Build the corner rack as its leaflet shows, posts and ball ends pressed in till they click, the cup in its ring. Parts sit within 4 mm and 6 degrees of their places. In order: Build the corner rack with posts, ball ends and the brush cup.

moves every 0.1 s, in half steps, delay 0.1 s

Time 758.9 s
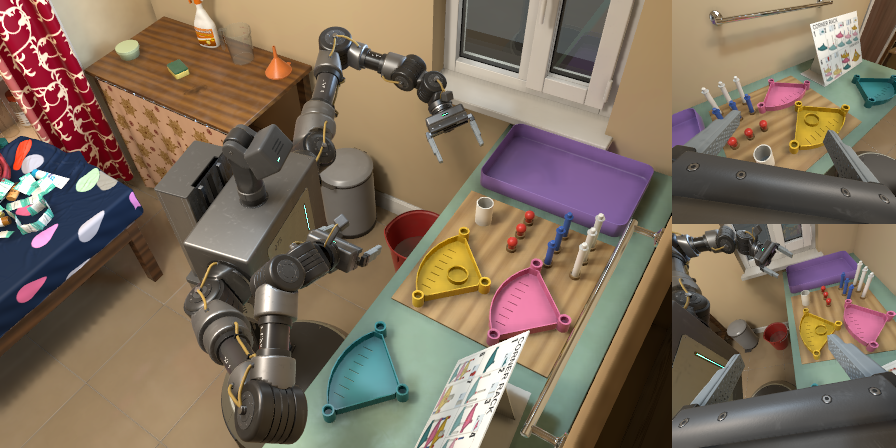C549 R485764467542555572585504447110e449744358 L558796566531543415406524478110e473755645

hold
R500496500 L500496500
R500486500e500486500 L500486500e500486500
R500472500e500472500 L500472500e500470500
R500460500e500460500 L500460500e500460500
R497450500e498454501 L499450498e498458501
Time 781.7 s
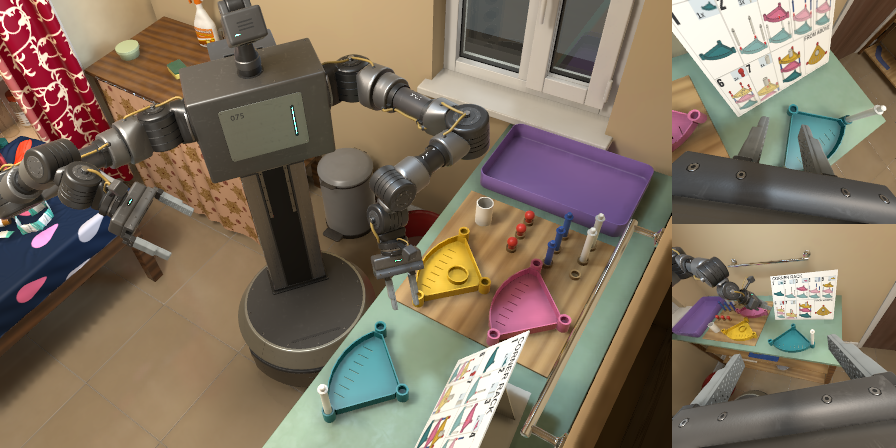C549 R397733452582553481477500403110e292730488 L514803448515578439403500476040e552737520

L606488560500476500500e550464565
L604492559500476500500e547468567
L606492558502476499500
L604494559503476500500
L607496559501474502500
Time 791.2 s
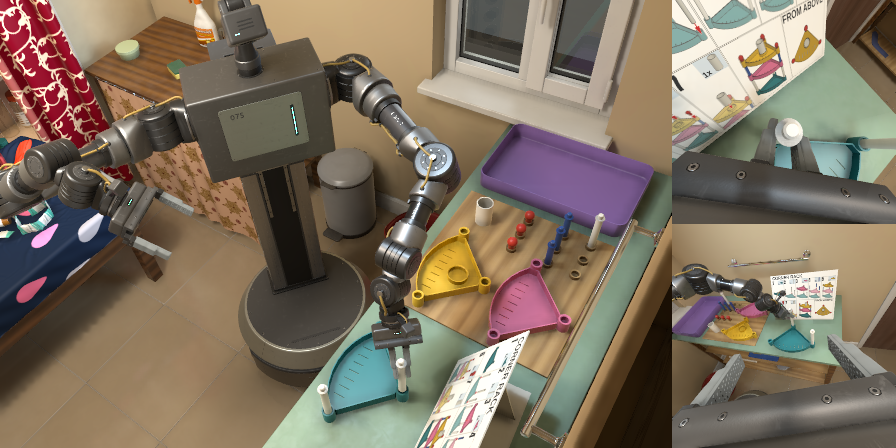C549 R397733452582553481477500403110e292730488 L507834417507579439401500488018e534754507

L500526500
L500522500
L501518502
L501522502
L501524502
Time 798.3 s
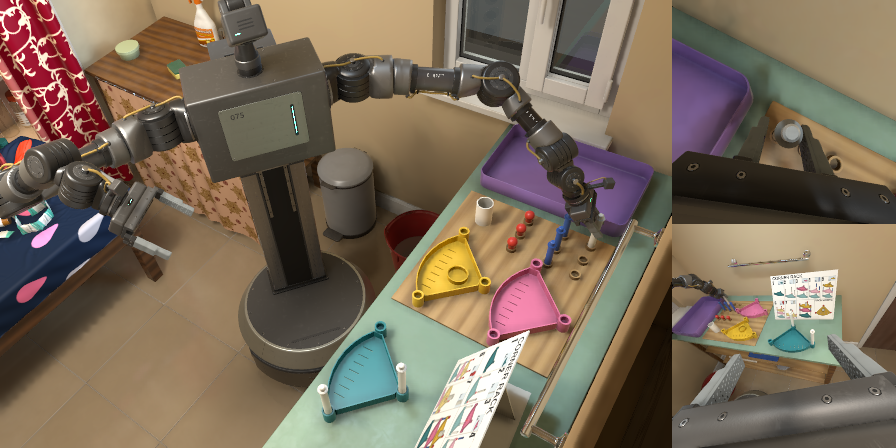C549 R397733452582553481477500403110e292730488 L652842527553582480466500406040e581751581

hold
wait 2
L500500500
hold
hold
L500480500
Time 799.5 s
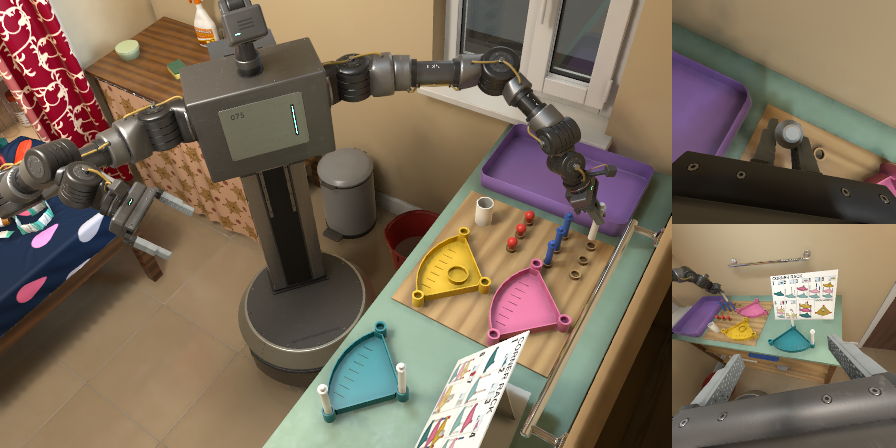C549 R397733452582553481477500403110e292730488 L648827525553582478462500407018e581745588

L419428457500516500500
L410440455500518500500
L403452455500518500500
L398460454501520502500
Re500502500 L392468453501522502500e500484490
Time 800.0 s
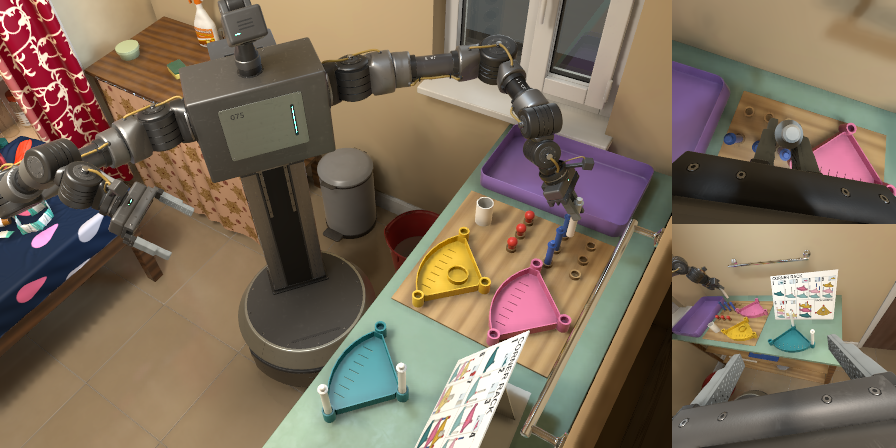C549 R397733452582553481477500403110e292730488 L626811514549582470449500414018e581741594

L392476453501524502500e499484484
L390482455500524500500e502486474
L388486454501524502500
L386490452501526502500
L388494454501526502500
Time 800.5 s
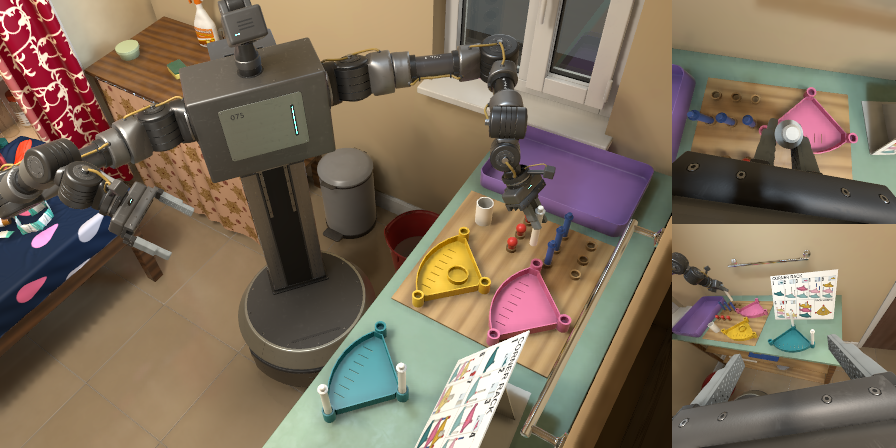C549 R397733452582553481477500403110e292730488 L598805503542582461432500427018e581738590

L387498457501526502500
L386498455498526501500
L389502456498526501500e493486437
L387506457500526500500e487480426
L387508457501526502500
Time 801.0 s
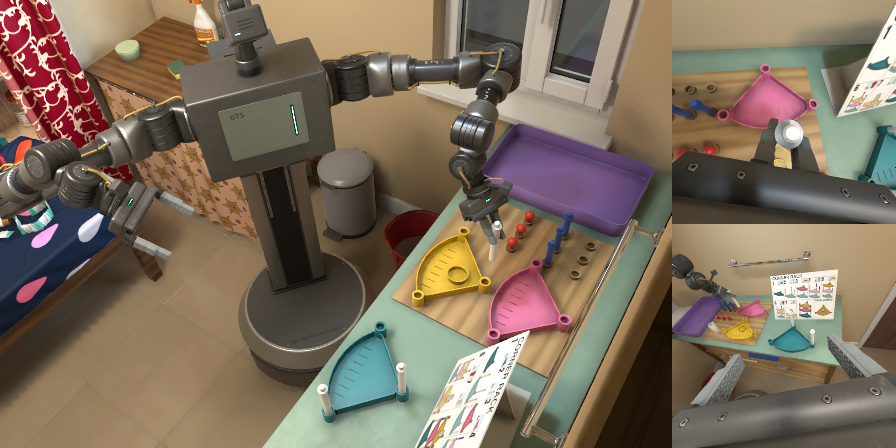C549 R397733452582553481477500403110e292730488 L569804491532582452417500445018e580735576

L387508457501526502500
L387510457500526500500
L388514459500526500500
L391516459500524500500
L391518459501522502500e457498410
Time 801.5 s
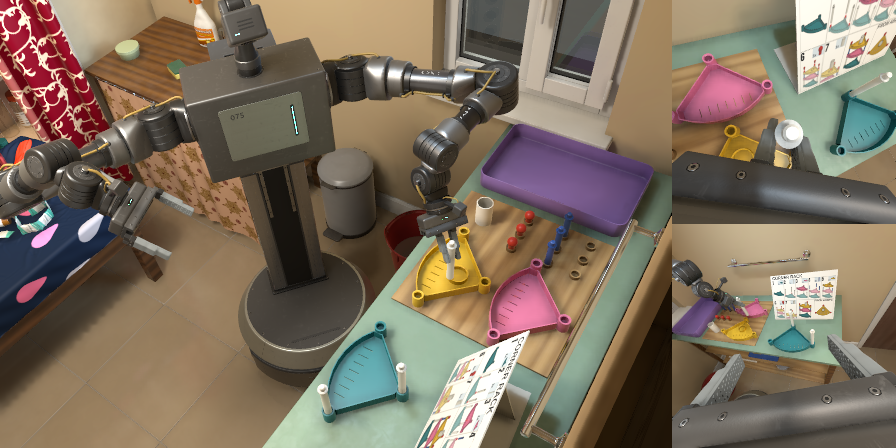C549 R397733452582553481477500403110e292730488 L540807480520582447406500465018e574733553

L388522459500522500500e449500409
Re496498505 L391528459500522500500e447510410
L394534459500520500500e442520416
L397536460498518501500
L403550465498516501500
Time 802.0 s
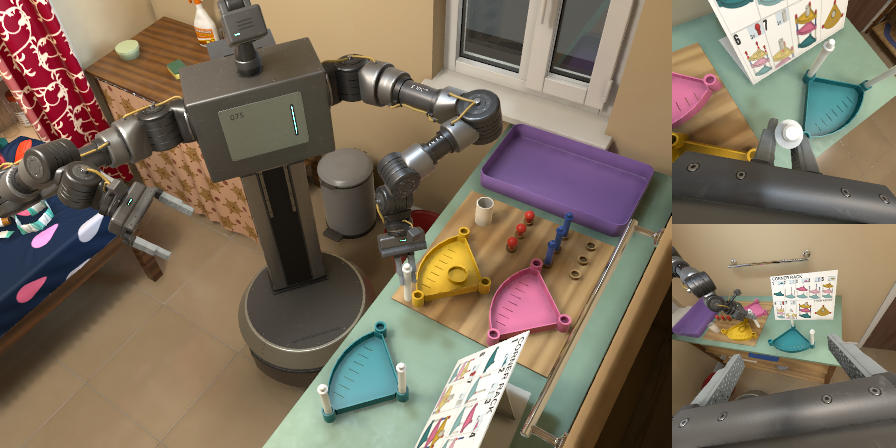C549 R397733452582553481477500403110e292730488 L511814469510582444401500483018e561734529

L412560469500514500500
L437564476500512500500
L466560487498508501500
L488546496
L501526502
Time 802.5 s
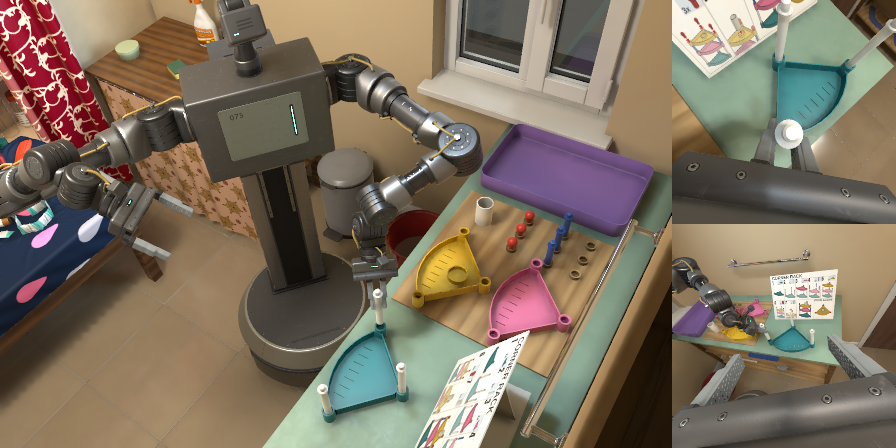C549 R396734451582553481477500403110e292730488 L495830463504582443400500493018e549747517

L504510502
hold
L500500500
hold
hold
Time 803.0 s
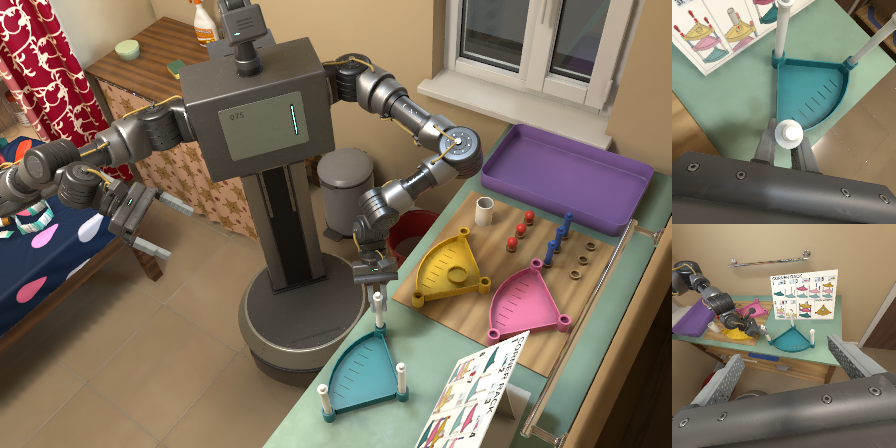C549 R397733452582553481477500403110e292730488 L495832463504582443400500493018e549750517

L501506502502500499500
L501512502
L500520500502500499500e498508497
L500526500e499512498
L500528500
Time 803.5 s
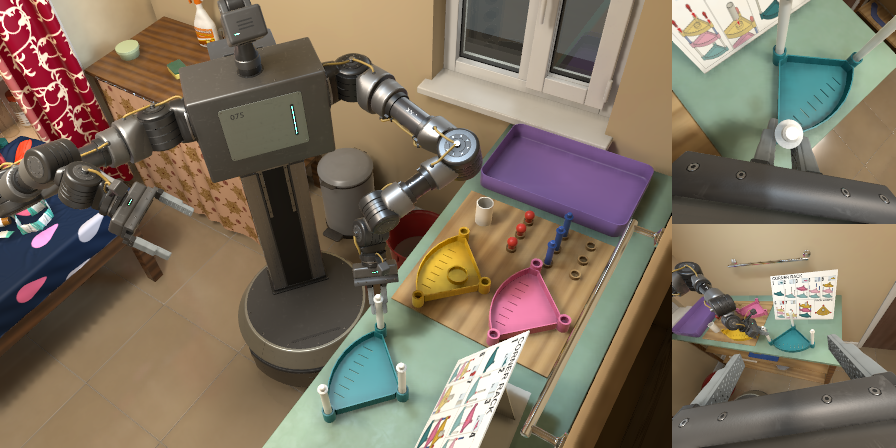C549 R397733452582553481477500403110e292730488 L495835463504582443400500493018e549752517

L500528500
L500522500
L501520502
L500522500
L500524500
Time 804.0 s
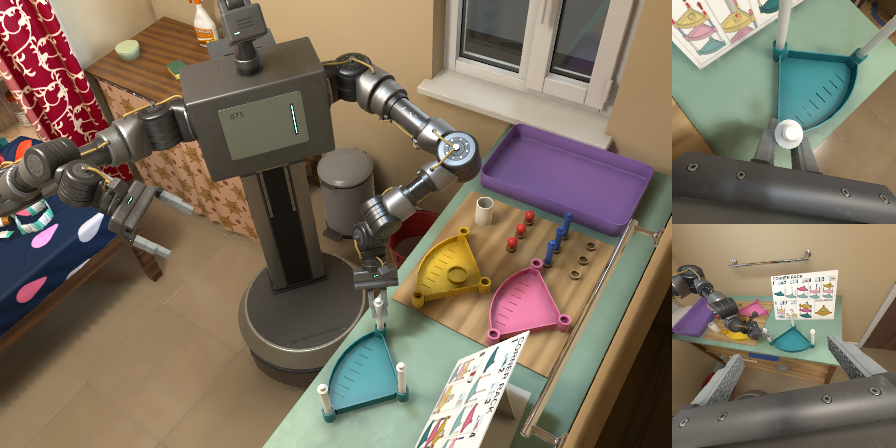C549 R396733452582553480477500403110e292730488 L495838463504582443400500493018e548755517

hold
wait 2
L500512500
L500504500503500500522
L500502500
L501500502
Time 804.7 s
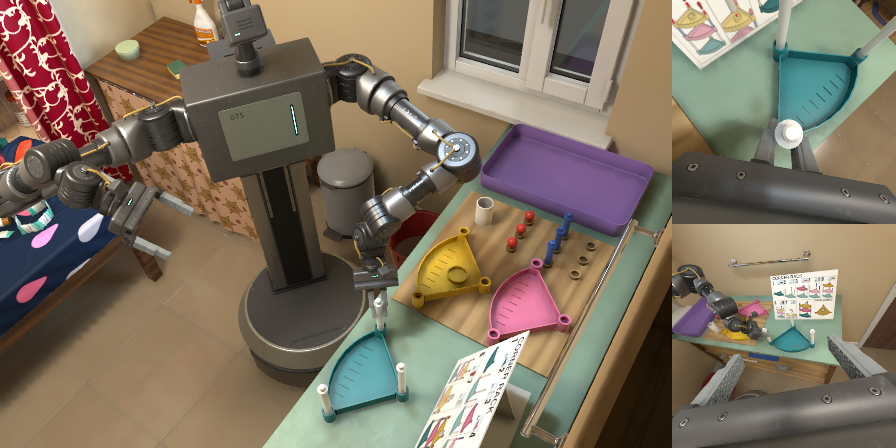C549 R397733452582553481477500403110e292730488 L495838463504582444400500493018e548755517

hold
hold
hold
hold
hold
L500480503
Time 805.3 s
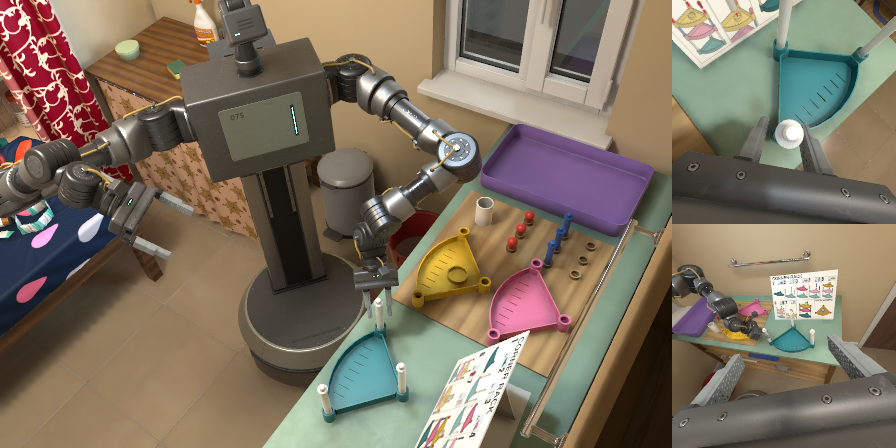C549 R397733452582553481477500403110e292730488 L495838463504583444400500493040e548754517

L499456506
L501430512
L509416516
L530412523e527426521
L554418528500498500500e544430542
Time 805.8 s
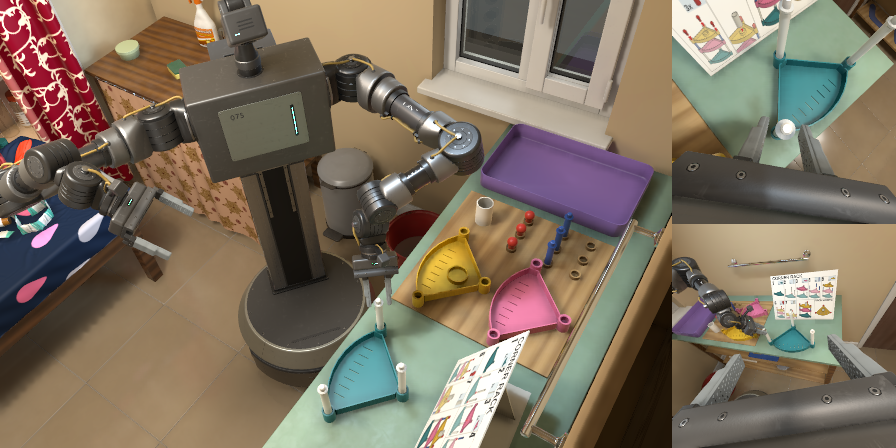C549 R397733452582553481477500403110e292730488 L496823466504582444400500493040e551741519

L579438530e564452567
L597460530500498500500
L607478528500498500500
L610492525500496500500
L613500522
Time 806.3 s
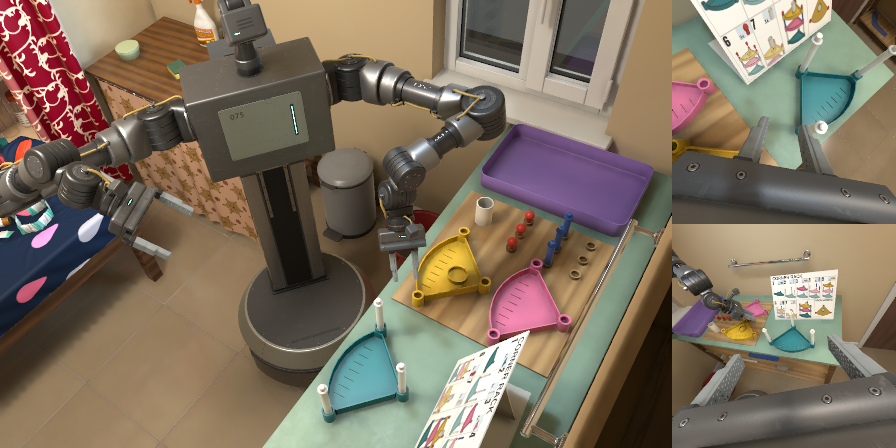C549 R397733452582553481477500403110e292730488 L516811473505582444400500492040e566735536

L610504518
L610508518498498501500
L609512517497496500482e529514594
L612518517e522510584
L610518514500496500500
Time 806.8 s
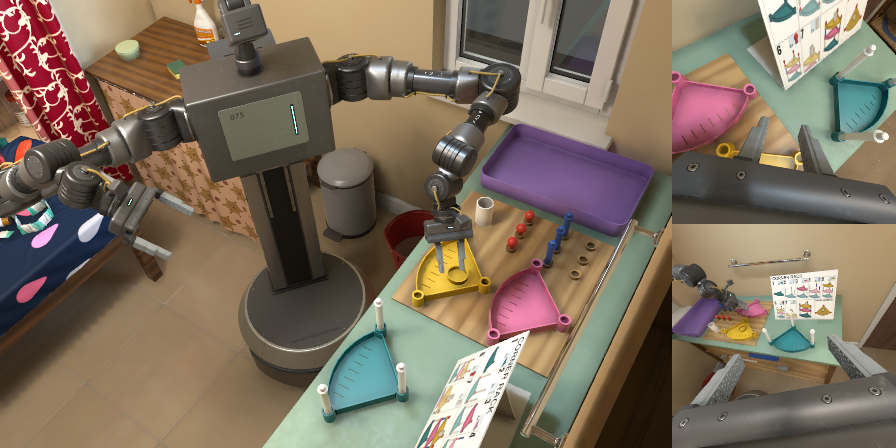C549 R397733452582553481477500403110e292730488 L545813478506582443401500489040e578740564

L608522512500496500500
L607524511
L608530512497498500500
L606534509497496500500
L606540509
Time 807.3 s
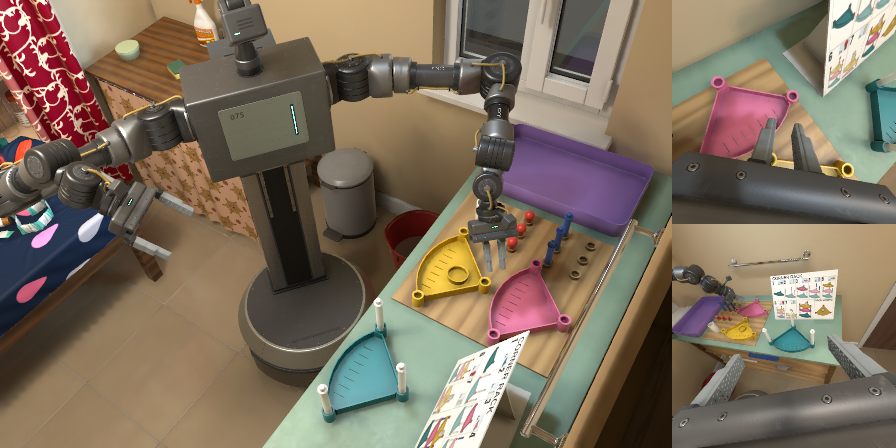C549 R397733452582553481477500403110e292730488 L573819480507582443401500487022e581743578

L601542505500496500500
L600550503
L593558501e496518473
L587570498499498498500
L576574493
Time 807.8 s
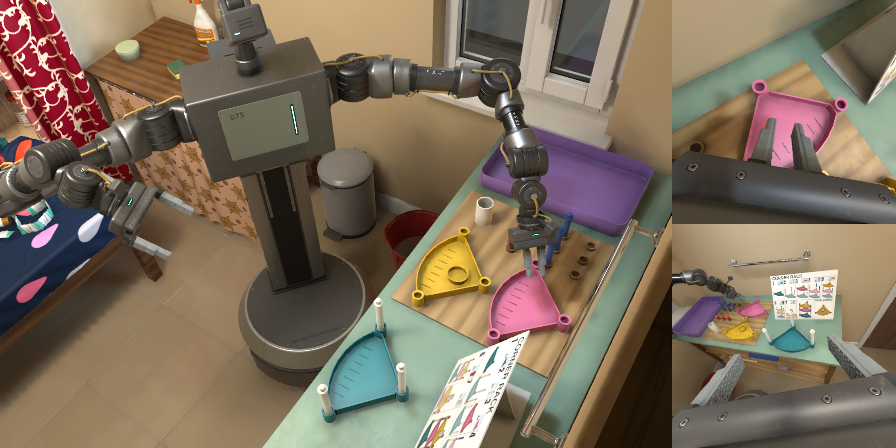C549 R397733452582553481477500403110e292730488 L599831482509582443401499485022e581748577

L550572492500498500500
L526562489
L509544489
L501524492
L499510496
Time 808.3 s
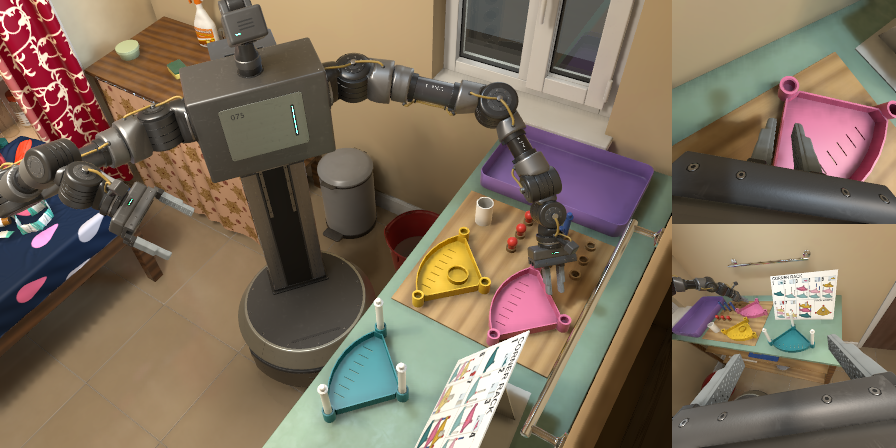C549 R397733452582553481477500403110e292730488 L611848480509582443401500484022e578757566

hold
hold
hold
L500514497
L501528492499498498500
L502540489
